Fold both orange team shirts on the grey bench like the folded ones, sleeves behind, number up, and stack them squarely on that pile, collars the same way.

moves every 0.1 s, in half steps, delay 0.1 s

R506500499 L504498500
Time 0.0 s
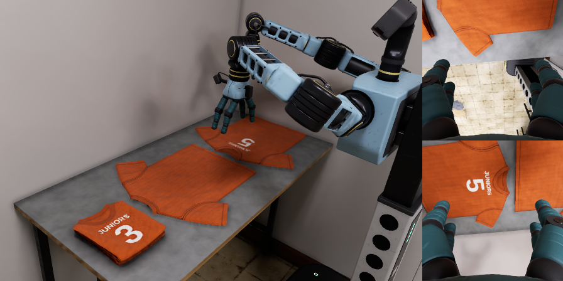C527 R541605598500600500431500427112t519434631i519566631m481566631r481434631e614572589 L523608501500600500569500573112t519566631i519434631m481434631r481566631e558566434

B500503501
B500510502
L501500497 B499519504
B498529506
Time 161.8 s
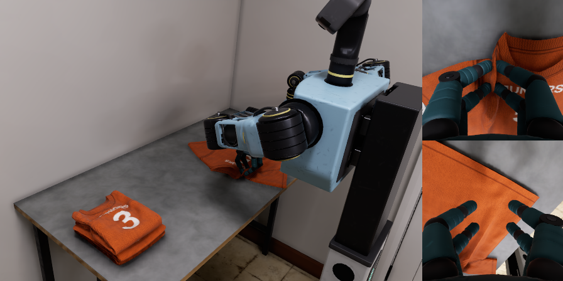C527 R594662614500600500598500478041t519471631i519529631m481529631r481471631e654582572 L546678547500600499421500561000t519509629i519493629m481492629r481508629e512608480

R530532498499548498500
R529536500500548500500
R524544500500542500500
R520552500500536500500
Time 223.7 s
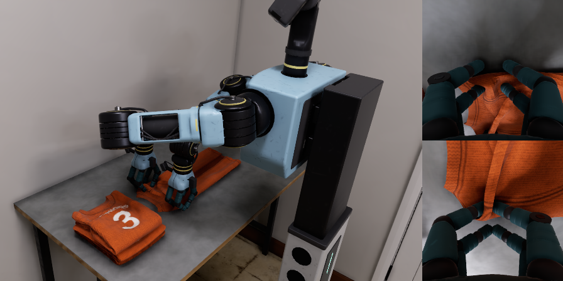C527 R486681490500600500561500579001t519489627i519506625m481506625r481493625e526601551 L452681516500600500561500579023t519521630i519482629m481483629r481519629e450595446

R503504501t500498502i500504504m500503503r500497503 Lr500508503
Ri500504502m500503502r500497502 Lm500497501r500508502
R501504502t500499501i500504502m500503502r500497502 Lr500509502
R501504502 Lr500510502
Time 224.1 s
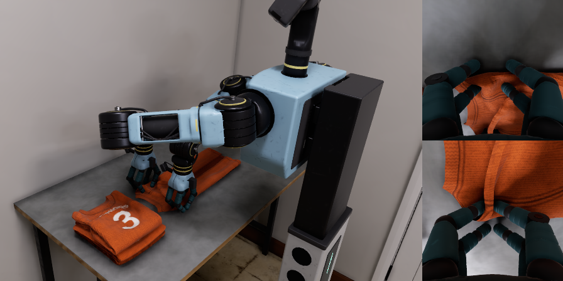C527 R486681490500600500561500579005t519487630i519508628m481509629r481489629e526602551 L452681516500600500561500579034t519525631i519475631m481475631r481521630e450595446

Rm500502501r500498501
Ri500505503m500502501r500498501 Lr500510503
Rt500498501 Lr500510503
Ri500506503m500502501r500498501 Lt500497499i500504499m500503499r500500501
Rt500495501i500509503m500506501r500495501 L502504499t500493498i500510498m500510498r500492498
Rt500491501i500513503m500509501r500492501 Lt500497499i500504499m500504499r500497499
R503504501t500491501i500514502m500510500r500491500 L502502499t500494499i500509498m500509498r500491498
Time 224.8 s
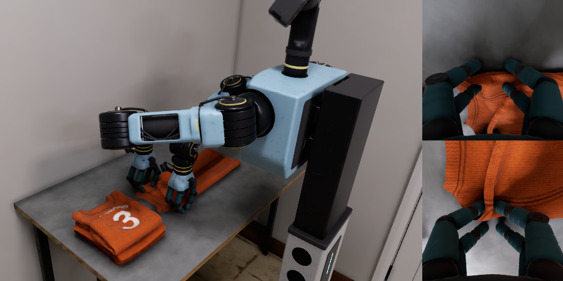C527 R486681490499600500561500579006t519487630i519509628m481513630r481486631e526602550 L452681516501600500561499579029t519523631i519478630m481477630r481522630e450595446

R503504501t500491501i500515503m500507500r500493500 L502502499t500502501i500496501m500497501r500504501
Rt500492501i500515503 Lr500505502
Rt500492501i500515503 L502504499
Rt500493501i500516503 Lm500497501r500507503
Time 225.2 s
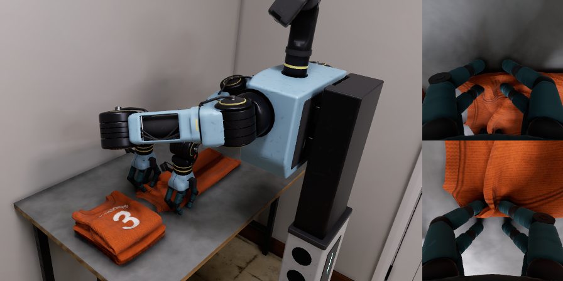C527 R486681490499600500561500579020t519479630i519516629m481522631r481477631e526602550 L452681516500600500561500579025t519521631i519480630m481480630r481519629e450595446

R503502501t500501500i500502501m500496499r500505499 Lt500498500i500503500m500503500r500500501
Rt500508498i500490498m500487496r500513496 Lt500494499i500509498m500509498r500494499
R503504503t500516495i500479493m500477491r500523491 Lt500498499i500503499m500503499r500499500
Rt500518493i500474489m500474488r500526488 Lt500501500i500499500m500498500r500502501
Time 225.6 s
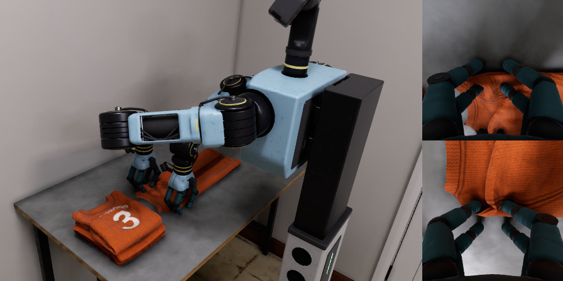C527 R486681490499600501561500580023t519479630i519518629m481519630r481481630e526601550 L452681516500600500561500579024t519520631i519480631m481481631r481519630e450595446

Rt500515494i500478490m500479490r500521490 L501502497t499500500i500500501m500500501r500501501
Rt500507498i500490496m500491497r500509497 Lt500495499i500507498m500507498r500495499
R502502499t500504500i500495499m500497500r500503500 L501504497t500499500i500503500m500503500r500499501
Rt500501501i500499501m500500501r500500501 Lt500493498i500511496m500511496r500489497
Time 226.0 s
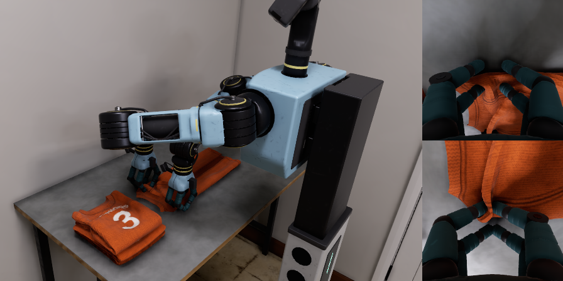C527 R486682490500600500561500579000t519489627i519505626m481505625r481494626e526602551 L452681516500600500561500579020t518519630i519483630m481483630r481518630e450595446

R502504499t500500502i500501502m500502502r500498502 Lt500502501i500496502m500496502r500502502
Rt500499501i500502502m500503502r500497502 Lr500503502
Rt500499501i500503502m500504502r500496502 Lm500492503r500506503
Rt500499501i500503502m500504502 L502504499r500507503
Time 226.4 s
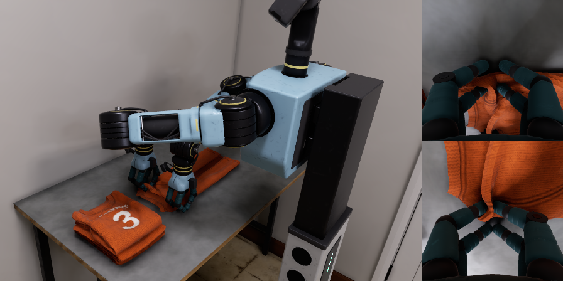C527 R486682490499600500561500579002t519488629i519506627m481508628r481492628e526602550 L452681516500600500561500579016t519517630i519485630m481485630r481514629e450595446

Rt500498502i500504503 Lt500499500i500503499m500502499r500501501
R501504502t500497502i500506503m500504502r500496502 Lt500494499i500510497m500510497r500494499
Rt500496502i500509504m500505502r500495502 Lt500498500i500504499m500503499r500499500
Rt500495501i500510503m500505501r500495501 Lt500494498i500510497m500509497r500492498
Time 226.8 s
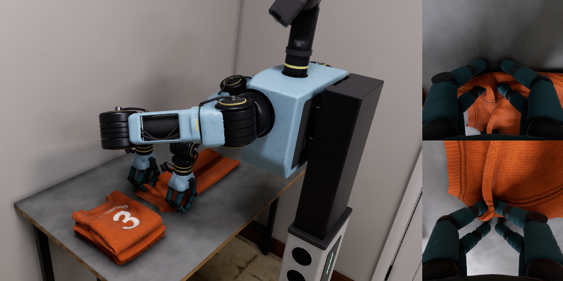C527 R486681490499600500561500579003t519488630i519507628m481511630r481489629e526602550 L452681516500600500561500579016t519517631i519485630m481485630r481514629e450595446

Rt500497502i500509504m500502501r500498501 Lt500499500i500500501m500500501r500500501
R503504501i500509504 Lt500495498i500507498m500507498r500493498
Rt500500501i500502501m500497499r500503499 Lt500501501i500499501m500498501r500502501
Rt500504499i500496499m500491497r500509497 Lt500496499i500506498m500506498r500494499
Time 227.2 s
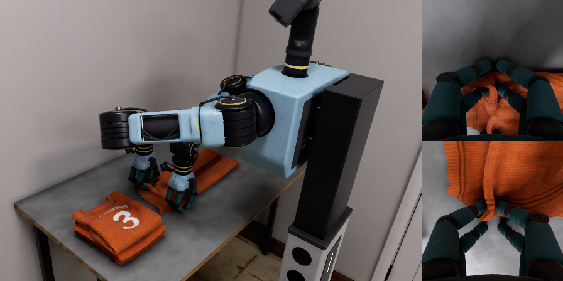C527 R486681490499600500561500580007t519487631i519510629m481515631r481485631e526602550 L452681516500600500561500579004t519512629i519491629m481491629r481511629e450595446

Rt500508497i500489496m500485494r500515494 L502504499t500502501i500499501m500499501r500502501
R503504501t500511495i500486494m500483492r500517492 Lt500495498i500508497m500509497r500493498
Ri500488495m500488495r500512495 Lt500501501i500499501m500500501r500501501
Rt500507498i500491497m500492497r500508497 Lt500495498i500507497m500508497r500493498
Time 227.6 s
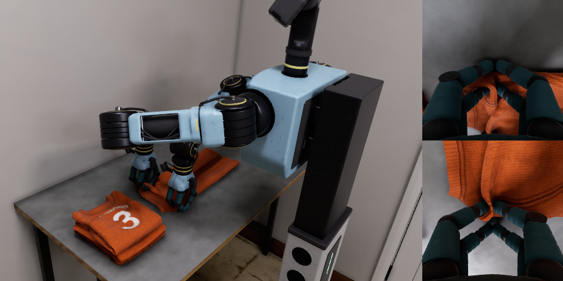C527 R486681490499600500561500579000t519490629i519506628m481506628r481494628e526602551 L453681516500600500561500579000t519510629i519495628m481492629r481510628e450595446

Rt500512495i500483492m500485493r500515493 Lt500503502i500496502m500499501r500503502
Rt500516492i500478487m500479488r500521488 Lt500495498i500507497m500510496r500492497
Ri500478487r500520488 Lt500500502i500494503m500496502r500506503
Rt500515493i500479489m500481489r500519489 Lt500496498i500505498m500507497r500495498
R503504501t500514493i500480489m500482490r500518490 Lt500501502i500494503m500497502r500505503
Ri500481490m500483491r500517491 Lt500496498i500507497m500509496r500494498
Rt500521489i500472481m500473482r500526482 Lt500499501i500500502m500502501r500505502
Rt500525485i500466475m500468475r500532476 Lt500497501i500502501m500503501
